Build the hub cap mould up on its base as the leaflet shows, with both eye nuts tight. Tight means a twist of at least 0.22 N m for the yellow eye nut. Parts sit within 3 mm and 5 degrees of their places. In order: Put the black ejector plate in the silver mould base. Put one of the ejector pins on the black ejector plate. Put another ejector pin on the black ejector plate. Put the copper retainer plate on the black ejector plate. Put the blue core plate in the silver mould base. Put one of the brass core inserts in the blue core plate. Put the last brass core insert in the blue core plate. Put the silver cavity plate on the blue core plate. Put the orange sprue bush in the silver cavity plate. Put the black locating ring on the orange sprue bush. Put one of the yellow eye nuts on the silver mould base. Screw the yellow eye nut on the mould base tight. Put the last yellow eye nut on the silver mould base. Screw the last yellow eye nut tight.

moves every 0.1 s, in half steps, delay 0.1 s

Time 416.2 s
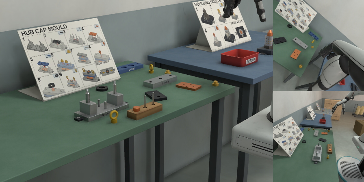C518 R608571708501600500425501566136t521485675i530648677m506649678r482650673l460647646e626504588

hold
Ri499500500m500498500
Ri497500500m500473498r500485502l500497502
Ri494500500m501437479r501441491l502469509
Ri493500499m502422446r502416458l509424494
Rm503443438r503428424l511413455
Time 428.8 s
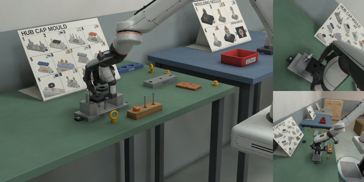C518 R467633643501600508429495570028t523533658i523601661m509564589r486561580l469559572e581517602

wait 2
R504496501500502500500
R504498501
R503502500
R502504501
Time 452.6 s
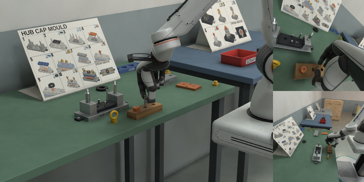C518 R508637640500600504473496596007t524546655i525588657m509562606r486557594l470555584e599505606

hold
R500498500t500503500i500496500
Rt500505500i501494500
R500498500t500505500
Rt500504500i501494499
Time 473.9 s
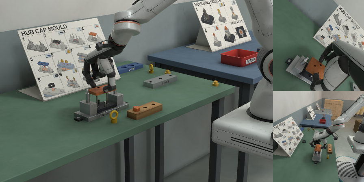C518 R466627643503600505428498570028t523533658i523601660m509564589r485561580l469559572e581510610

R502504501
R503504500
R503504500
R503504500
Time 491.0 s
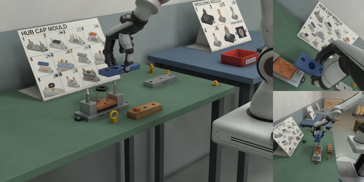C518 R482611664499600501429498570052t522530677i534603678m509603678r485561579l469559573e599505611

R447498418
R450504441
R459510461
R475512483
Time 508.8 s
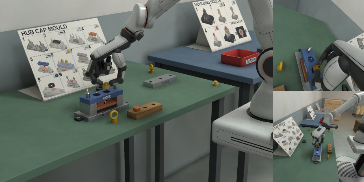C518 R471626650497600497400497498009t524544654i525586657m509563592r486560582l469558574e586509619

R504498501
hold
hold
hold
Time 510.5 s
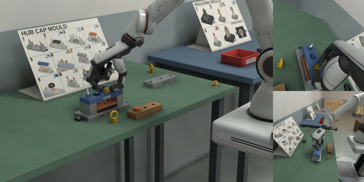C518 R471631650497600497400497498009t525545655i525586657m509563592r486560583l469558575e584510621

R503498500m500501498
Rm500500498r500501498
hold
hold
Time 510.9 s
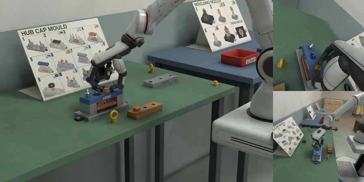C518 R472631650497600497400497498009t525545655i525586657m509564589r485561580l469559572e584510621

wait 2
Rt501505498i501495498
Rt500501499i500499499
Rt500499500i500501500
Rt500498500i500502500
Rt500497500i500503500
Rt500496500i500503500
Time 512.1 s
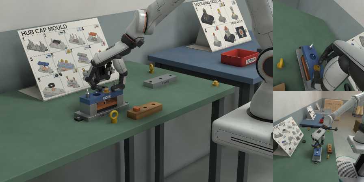C518 R471631650497600497400497498016t525540655i524591657m509564589r486561580l469559572e584510621

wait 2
R503486500t500499500i500502500m500499502r501499502l500499502
R506474502500502503500m500499508r501500505l499499504
R514454508502504501500t500501500i500501500m500499508r500499506l500498504
R529444515500504500500t500502500m500500509r500495506l501498508
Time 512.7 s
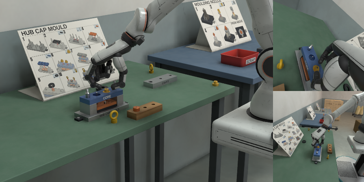C518 R472629650496600497400496499018t524539655i524593657m509563592r486560582l468558574e585509620

R554452532500506500500m499500508r500496506l502498506
R578474546500508500500m499499507r500498506l501501504
R590494554500510500500r499501505l501500502
R591504556500510497500m500500502r500500503l500500502
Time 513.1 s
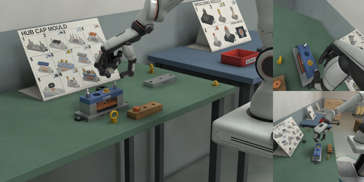C518 R482620657495600498400495504016t525540655i524593657m509562603r486556590l469556582e596506617

R590510554500510497500r500500502l501498503
R589512551501510498500l500499502
R591516553501510498500
R589518554500510497500
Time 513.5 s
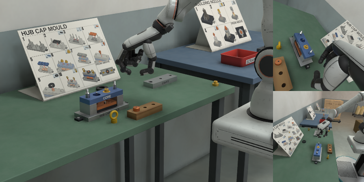C518 R501621669494600498401494512015t525541655i524593657m509562605r486557593l470555584e605504614

R588518553501512496500l501500500
R588518553502512497500
R590518554502512497500
R590518554501512496500
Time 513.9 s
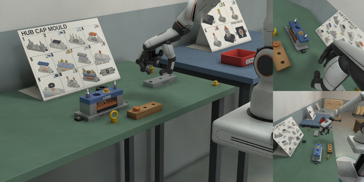C518 R520625681494600499402494520015t525541655i524593657m509562605r486557593l470555585e609504612

R590520554501512496500
R588520553501512498500
R590520554501512498500
R590520554501512496500
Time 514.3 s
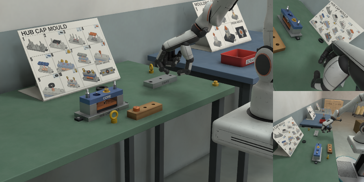C518 R539629693494600500404494529015t525541655i524593657m509562605r486557593l470555585e610504614

R591520553501510496500
R589518552502510497500
R590518554502510497500
R588518553501510496500
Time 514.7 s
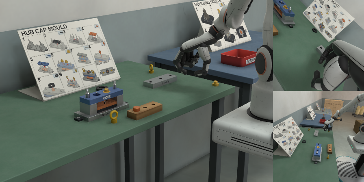C518 R559633705494600501407494537015t525541655i524593657m509562605r486557593l470555585e611504619

R588518553500510497500
R583516549501508498500
R572512544502506497500
R559510535501506496500
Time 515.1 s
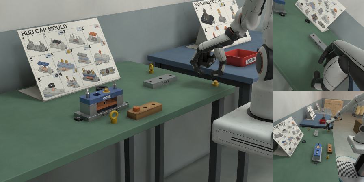C518 R577636716494600501410494543015t525541655i524593657m509562605r486557593l470555585e614506628

R540506523
R525502514
hold
R503500500
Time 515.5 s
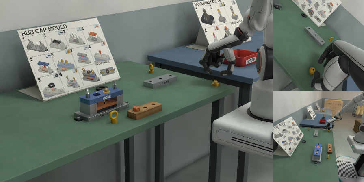C518 R587638722495600501411495545015t525541655i524593657m509562605r486557593l470555585e616508633

hold
hold
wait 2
R498500499
R497500498
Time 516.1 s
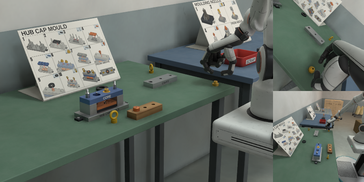C518 R587638723496600502411496545015t525541655i524593657m509562605r486557593l470555585e616508633

hold
hold
hold
R497510498
R495522496
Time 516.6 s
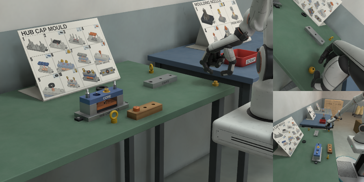C518 R587638722496600502411496545015t525541655i524593657m509562605r486557593l470555585e616508633

R495536496
R497542498
R498534499502502501500
R498518499
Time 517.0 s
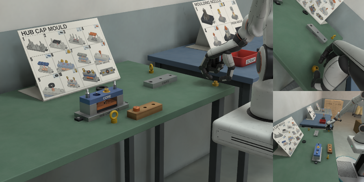C518 R586646722496600501411496545015t525541655i524593657m509562605r486557593l470555585e616509638

R501508498
hold
hold
hold
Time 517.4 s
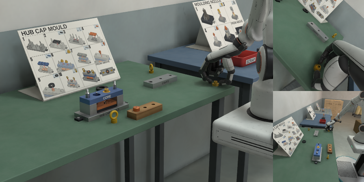C518 R586648722496600502411495546015t525541655i524593657m509562605r486557593l470555585e616510640

Rt500505500i501494499
hold
hold
Rt500502500i500495500
hold
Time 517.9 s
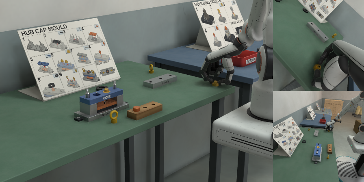C518 R586648722496600502411495546008t525545655i525588656m509562605r486557593l470555585e616510640

Rt500497500i499500500
Rt500500499i500498499m500500499r500500499l500500499
Rt500502498i501496497m500500496r500500496l500500496
Rt500507498i501493497m500500495l501500496
Rm500500495r500500496l501501496
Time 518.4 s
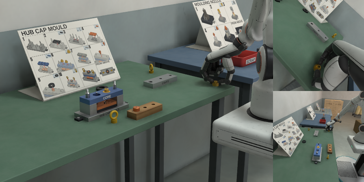C518 R586648722496600502411495546008t525544654i525586656m509562603r486557592l470555583e616510640

R498496499i501494498m500500495r500500496l501501496
R498494499t501506498m500500496r500500496
R498488499m500500496r500501496l501501497
R501484498m500500496r500501496l500501497
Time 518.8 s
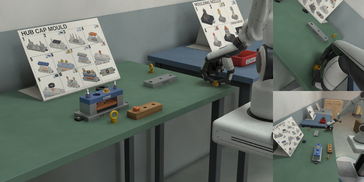C518 R585648722496600502411495546008t524545655i525586657m509562597r486557587l470556578e616510639

R501480498
R501474498m500500496r499501496l500501497
R498470499
R498470499m500501497r499502498l500501498
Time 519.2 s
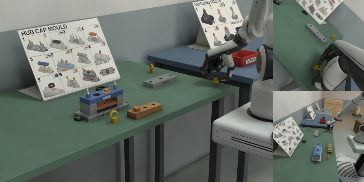C518 R586644722495600502411495546008t524544655i525586657m509562593r486558583l470558575e616509636

R501480498
R501490498m500502498r500502499l500501499
hold
Rr500502499
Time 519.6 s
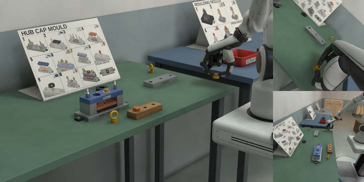C518 R586639722496600502411495546009t524544655i525586657m509563590r486559581l469559573e615508633

hold
R498494499
R497484498
R483474489500498500500
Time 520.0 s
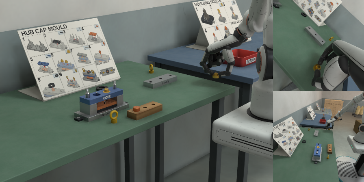C518 R585639722496600502411495546009t524544655i525586657m509564589r486561580l469559572e615508633

R460468474
R439470461498498499500
R427474451498496499500
R418478446
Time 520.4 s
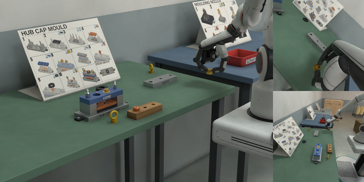C518 R575632715496600502411496545009t524544655i525586657m509564589r486561580l469559572e613506625

R416482445500496500500
R415482444499494502500
R418482446499494502500
R418484446499496502500
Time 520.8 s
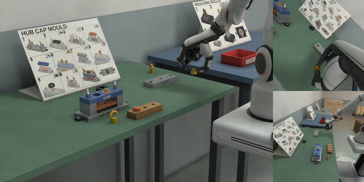C518 R557629703497600501409497541009t525544655i525586657m509564589r486561580l469559572e612504614

R415484444498496503500
R415484447498494503500
R416486448499494502500
R418486446499494502500
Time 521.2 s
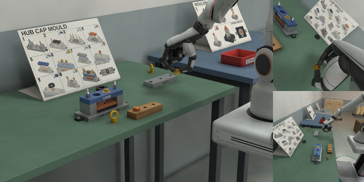C518 R539626691498600500408498538009t524544655i525586657m509564589r486561580l469559572e612504608

R415484444498494503500
R416486445498494503500
R416486448498494503500
R416486448499496502500
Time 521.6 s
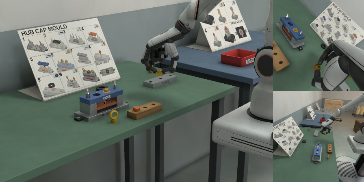C518 R520623679498600499406499534009t525544655i525586657m509564589r486561580l469559572e612503608

R415486447497496500500
R415488444496494502500
R416488445498494503500
R415488447
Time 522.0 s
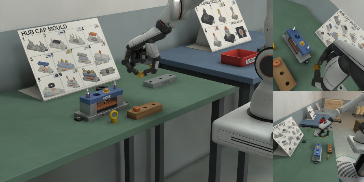C518 R501621666499600498405500531009t525544655i525586657m509564589r486561580l469559572e608504610

R415490447499496502500
R416492448499494502500
R418492446
R418496446498496503500
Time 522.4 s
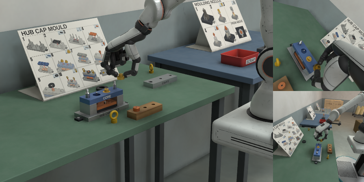C518 R483619654500600498404500527009t525544655i525586657m509564589r486561580l469559572e600505613

R418502449498496503500
R428514456
R447528467499498502500
R470532480
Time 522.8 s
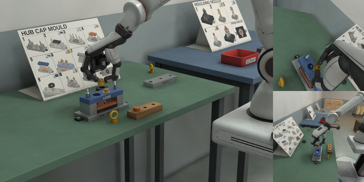C518 R466621643500600497403501525009t525544655i525586657m509564589r486561580l469559572e588508615

R489526494
R500514500
hold
R503500502500500503500
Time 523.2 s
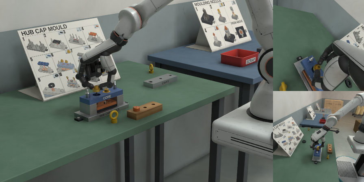C518 R463626641500600496403501525009t525544655i525586657m509564589r486561580l469559572e583510615

hold
hold
hold
hold
R503502502500500503500
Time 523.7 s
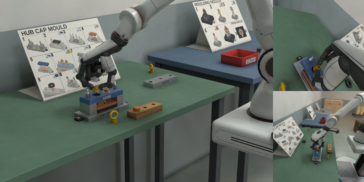C518 R463627642499600496403500525009t525544655i525586657m509564589r486561580l469559572e583509615

R503506502
R503508500
R503508500
R503508500
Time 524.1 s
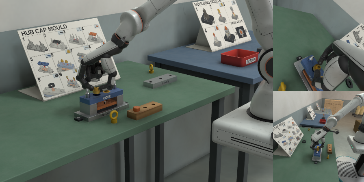C518 R463628642498600497403498525009t525544655i525586657m509564589r486561580l469559572e582510616

R503506500
R503506500
R502506501
R502508501
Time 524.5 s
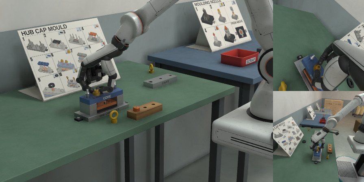C518 R463630642498600497403499525009t525544655i525586657m509564589r486561580l469559572e581510616

R504508501
R504504501
R503498500
hold
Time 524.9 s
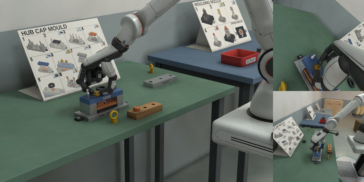C518 R463631642497600497403498525009t525544655i525586657m509564589r486561580l469559572e581510616

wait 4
Rt501504498i501497499
Rt500501500i500499500
Rt500499500i500501500
Rt500498500i500502500
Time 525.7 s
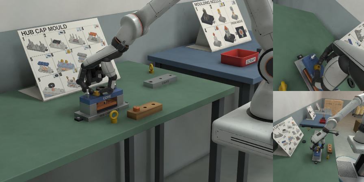C518 R463631642498600497403498525009t525544655i526586657m509564589r486561580l469559572e581510616

Rt500497500i500503500
Rt500496500i499504500
Rt500496500i499504500
hold
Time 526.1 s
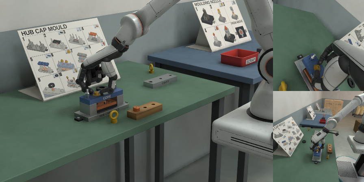C518 R463631642498600497403498525013t525542654i525588656m509564589r486561580l469559572e581510616

Rt500497500
hold
R503494502t500500501
R503486502t500501500
R503470500t500503500i500501500m500499504r500499502l500499502
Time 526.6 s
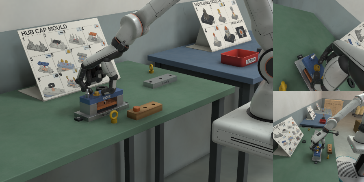C518 R463631642498600497403498525018t525538654i525591656m509564589r486561580l469559572e581510616

R503450500m500499508r500498506l500499504
R503438500t500502500m500499508r500498505l500498505
R503438500m500500509r500498509l501497508
R503448500m500500508l501498506
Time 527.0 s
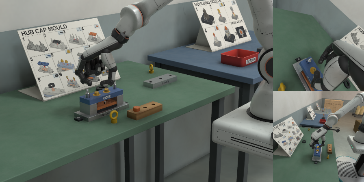C518 R463622642497600497403498525015t525541654i525592656m509563596r486559585l469558576e585508615

R502464501m500499507r500499507l500501504
R502480501m500500503r500500503l501500503
Rm500500502r500500503
Rl501499501
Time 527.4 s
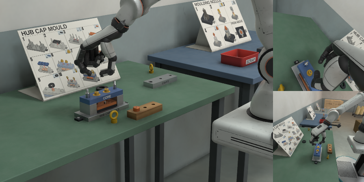C518 R463614642497600497403498525014t525541655i525592656m509562604r486557592l469557583e589507614

Rl500499501
Rm500500501
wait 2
R504496501
R506496502
hold
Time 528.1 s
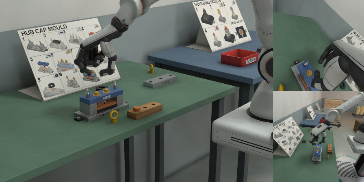C518 R463614642498600497403498525014t525541655i525592656m509562605r486557594l469555585e589507614

hold
R503498500
hold
Rt499496505i499508503m500501504
Rt499473518i497536508m498512521r499501512l501499505
Rt498440516i496567501m496552550r496526549l500505534
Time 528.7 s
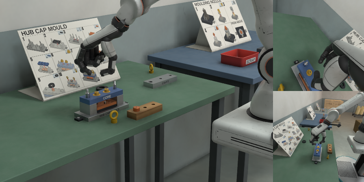C518 R464613642498600497403498525019t524539657i524596658m509562608r486557594l469555585e589507614

Rt497422497i504571492m495596546r494581563l493548563
Rt495436481i504547488m499602520r495612540l486606542
Rt498462477i506520492m500570496r500602501l485613501
Rt500486487i505515492r502555484l489577469
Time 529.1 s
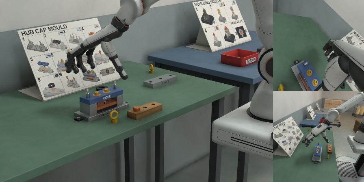C518 R463613642498600497403498524136t520456659i526673654m505663657r480649659l459628650e589507614

Rt501494494m500514495r502520489l500525480
Rt501500499i502505499m500505500r500502500l504502498
R508500506500498500500t500508504i500494507m500497506r500493508l506493508
R513502515500496500500t500510510i500488513m500489512r500490511l504492509
